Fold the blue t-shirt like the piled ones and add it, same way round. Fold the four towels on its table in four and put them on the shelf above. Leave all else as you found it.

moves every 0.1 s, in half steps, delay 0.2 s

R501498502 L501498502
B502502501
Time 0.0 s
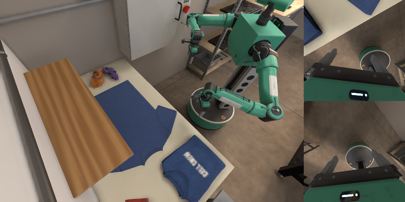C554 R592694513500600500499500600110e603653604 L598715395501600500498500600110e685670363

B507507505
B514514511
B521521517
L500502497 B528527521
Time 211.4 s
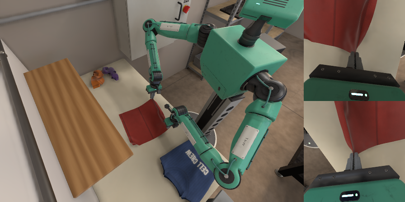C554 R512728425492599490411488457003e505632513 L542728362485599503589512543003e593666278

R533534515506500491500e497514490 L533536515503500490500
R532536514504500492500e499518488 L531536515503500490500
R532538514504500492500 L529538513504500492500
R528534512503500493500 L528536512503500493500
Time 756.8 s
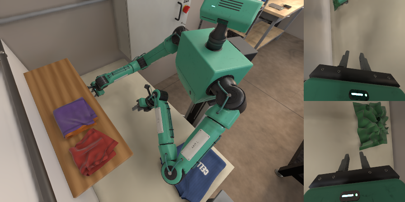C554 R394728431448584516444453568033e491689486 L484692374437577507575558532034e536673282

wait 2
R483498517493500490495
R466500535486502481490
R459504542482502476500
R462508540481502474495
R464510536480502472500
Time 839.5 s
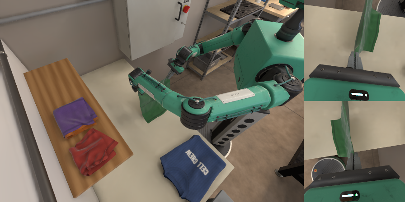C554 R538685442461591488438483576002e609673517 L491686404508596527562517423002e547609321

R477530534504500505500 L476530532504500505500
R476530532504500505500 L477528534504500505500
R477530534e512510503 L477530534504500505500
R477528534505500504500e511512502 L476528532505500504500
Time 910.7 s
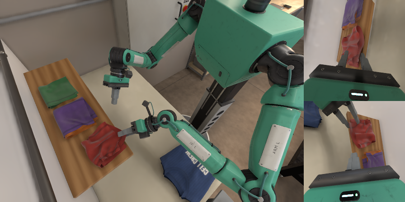C554 R462637347487576436436444448000e505651448 L475650314413548486541584534034e594632262

L504504505e496496498
L504502505500500500494
L504502502
L505504504500500500495
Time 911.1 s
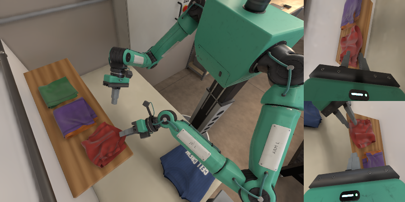C554 R462637347487576436436444448000e505651448 L476651314413548486542584534022e594632262

L505504504
L504504505500500500494
L504504505
L504504505500500500495
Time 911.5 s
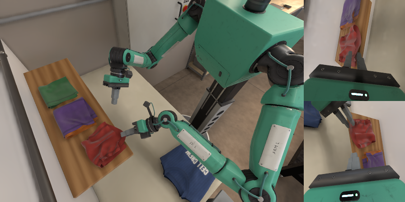C554 R462637347487576436436444448000e505651448 L476652315414548486542584534011e594633262

L504504505498500501495
hold
L502500503500500500500
hold
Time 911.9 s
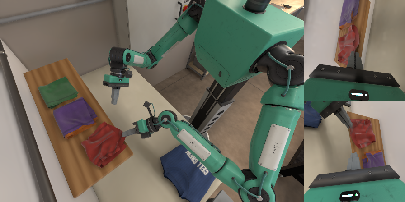C554 R462637347487576436436444448000e505651448 L476653315413548486541585534002e595633263

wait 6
R502502520497502492510 L506488505502498496500
R501508539493502483500 L510478507503496493500
R500512547492502479500 L513472511503496490500
R498512546490502480504 L513474511503496490500
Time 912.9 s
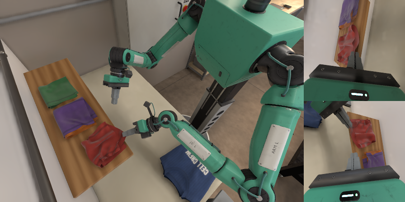C554 R462638349489575435433446449010e506652451 L477652315415550486543583535002e593633263

R500516544490504480500 L513474511506496491500
R500518542491504477504e524516520 L513476511506496491500
R500518537491502477500e523516515 L511476512503496490500
R499522536491502477504 L511478512503496490500
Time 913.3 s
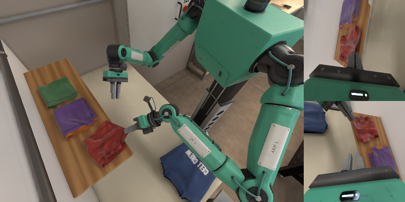C554 R462641359499571430424454454018e511656457 L479647317419556485547579539002e590631262

R497524537491504477500 L511478512503496490500
R499526536491504477504 L512478513503496490500
R500528534491504477500 L513478515505498489500
R501530532490502475504 L513476515505498489500
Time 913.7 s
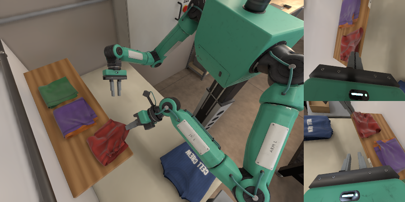C554 R461646366510566425416465459026e516659462 L481642320423562484551575542002e585629263

R503532528490502475500 L512476513503496490500
R503534525490504475504 L512478513503496490500
R502536520490504475500 L515478514503496488500
R502536520491504477503 L516478515503496488500
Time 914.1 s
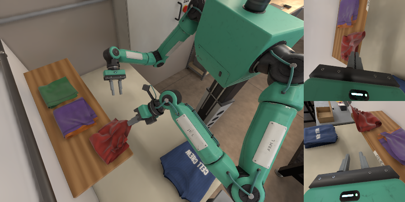C554 R461653372519557420410478463034e521661465 L484638322428568484556569546002e580628264

R503538518492502479500 L516478515503496488500
R503540515492502479500e519510492 L516476515503496488500
R504540512492504479500 L519478516503496488500
R504536509493502483500 L518480514503496488500
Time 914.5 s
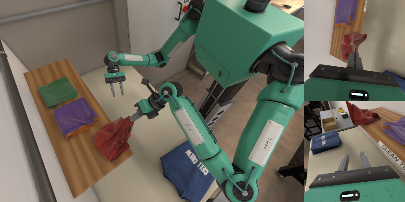C554 R461661376526548416406492466037e526664465 L487633326435575484560563549002e574626267

R504522505496502491500 L511486509
R504508502498500497503
R503498500500500500500
hold
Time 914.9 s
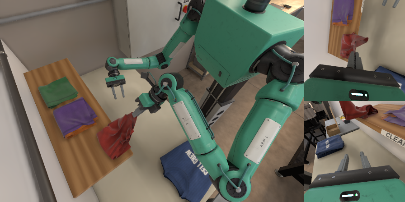C554 R461668378530541414405500468037e528665464 L489630328441579484563558552002e571625268

hold
hold
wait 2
R502498499
L502498499
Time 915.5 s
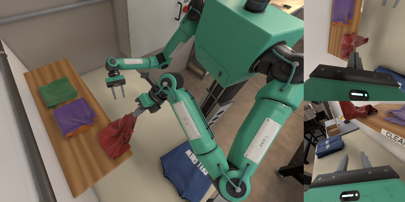C554 R461668378530541414405500468040e528665464 L489630328441579484563558552002e571625268

hold
hold
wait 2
B499500498
B493500491
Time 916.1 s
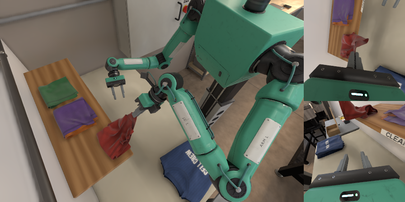C554 R461668378530541414405500468040e528665464 L489630328441579484563558552002e571625268

B483501479
B473502465
B464503452
B456504442
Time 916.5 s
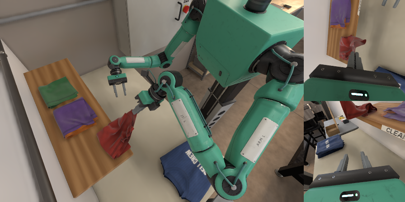C554 R463668385526541413404501472040e533665468 L489631334440579487566557549002e570625270

B449505433
B445505427
B443506425
B442506424
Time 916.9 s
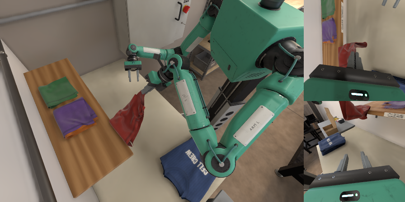C554 R486667423507541409400500492040e572665490 L500630367439579500574558534002e565625289

B444506426
B448505431
B454504439
L498502494502500499500 B461503449
